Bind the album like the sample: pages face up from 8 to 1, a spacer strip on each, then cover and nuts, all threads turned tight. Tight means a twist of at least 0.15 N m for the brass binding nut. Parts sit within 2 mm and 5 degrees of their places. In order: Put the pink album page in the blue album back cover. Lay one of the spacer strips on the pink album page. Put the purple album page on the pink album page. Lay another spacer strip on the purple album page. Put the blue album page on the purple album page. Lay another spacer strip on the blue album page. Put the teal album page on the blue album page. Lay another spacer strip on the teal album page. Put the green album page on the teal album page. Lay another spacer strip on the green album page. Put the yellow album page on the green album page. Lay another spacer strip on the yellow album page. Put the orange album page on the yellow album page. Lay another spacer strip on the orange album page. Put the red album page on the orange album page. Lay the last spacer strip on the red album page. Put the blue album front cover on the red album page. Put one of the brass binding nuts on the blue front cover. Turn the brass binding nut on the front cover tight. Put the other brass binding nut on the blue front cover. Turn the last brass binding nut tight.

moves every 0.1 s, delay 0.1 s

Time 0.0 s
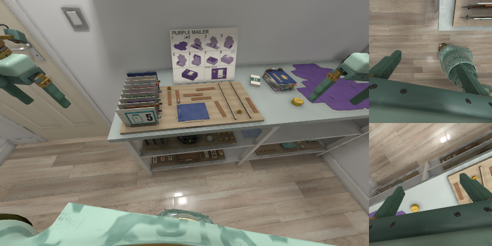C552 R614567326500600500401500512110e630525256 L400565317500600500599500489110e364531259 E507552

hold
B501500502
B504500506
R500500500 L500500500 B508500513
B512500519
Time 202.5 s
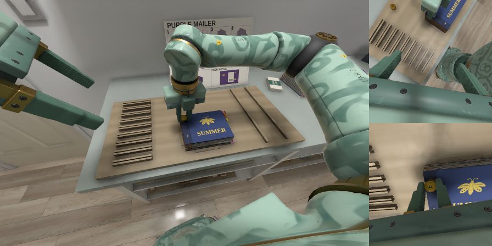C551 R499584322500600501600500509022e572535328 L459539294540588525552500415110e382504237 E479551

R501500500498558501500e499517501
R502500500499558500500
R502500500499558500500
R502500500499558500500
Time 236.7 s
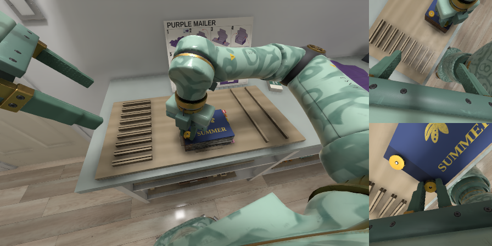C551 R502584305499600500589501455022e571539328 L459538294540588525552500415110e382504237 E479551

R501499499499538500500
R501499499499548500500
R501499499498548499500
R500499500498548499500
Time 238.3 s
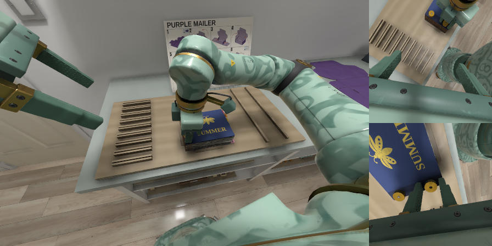C551 R503584305498600499507500400033e570547328 L459538294540588525552500415110e382504237 E479551

R500499499501455500500
R500499499502444501500
R500499500502442501500
R500499499502442501500
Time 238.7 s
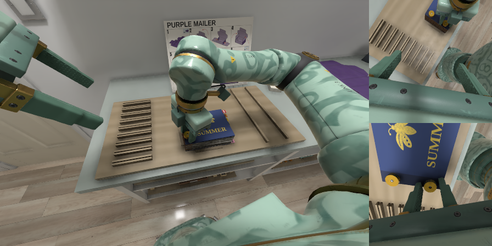C551 R503584305499600500572501430033e571541328 L459538294540588525552500415110e382504237 E479551

R500499499501442501500
R500499499501442501500
R500499500502442501500
R500499500502442501500
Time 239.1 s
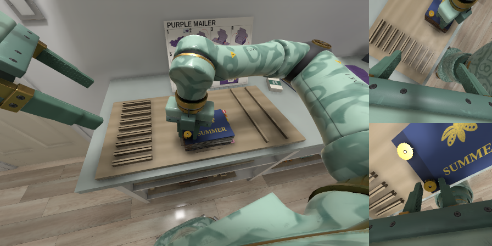C551 R502584305499600499600501506033e572535328 L459538294540588525552500415110e382504237 E479551

R500499499502442501500
R500499499502442501500
R500499499502442501500
R500499500502442501500
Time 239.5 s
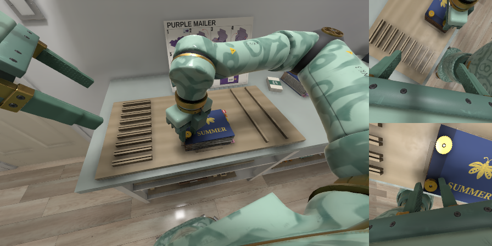C551 R503583305499600500562501578033e572530328 L459538294540588525552500415110e382504237 E479551

R500499500502442501500
R500499500502442501500
R500499499502442501500
R500499499501442501500
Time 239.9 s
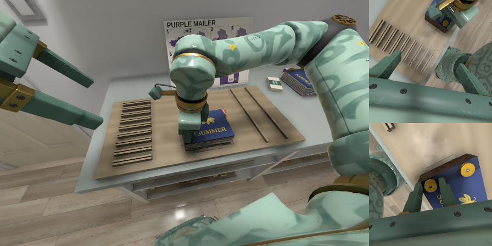C551 R503583305499600500483500599033e573525327 L459538294540588525552500415110e382504237 E479551

R500499499501442501500
R500500499502442501500
R500499499502442501500
R500499500502442501500
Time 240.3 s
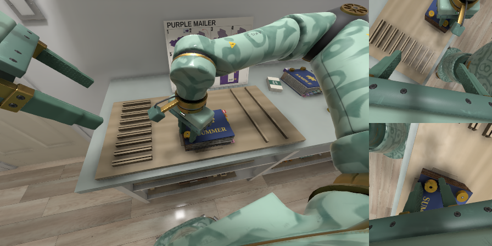C551 R503583305499600499416499554033e573522326 L459538294540588525552500415110e382504237 E479551

R500499500502442501500
R500499499502442501500
R500499499502442501500
R500500500502442501500
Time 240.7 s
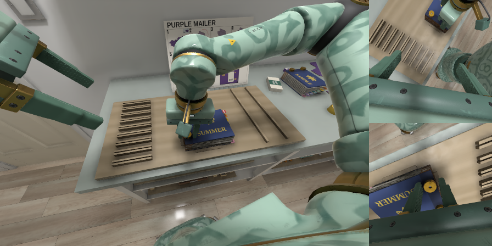C551 R502583305498600499404498473033e573518325 L459538294540588525552500415110e382504237 E479551

R500499500502446501500
R500499499502465500500
R500499499
R500500499500498500500
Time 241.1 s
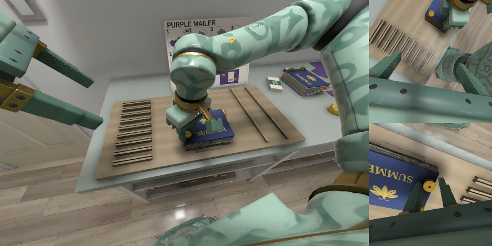C551 R502583305499600500430499429033e572516325 L459538294540588525552500415110e382504237 E479551

hold
R500500500500500500467
hold
hold
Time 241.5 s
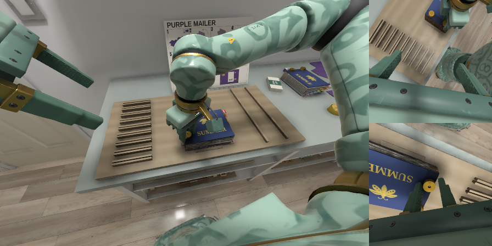C551 R503583305499600500430499429022e572516325 L459538294540588525552500415110e381504237 E479551

hold
R500499499500504500500
R500499499499524500500
R501499500498545500500
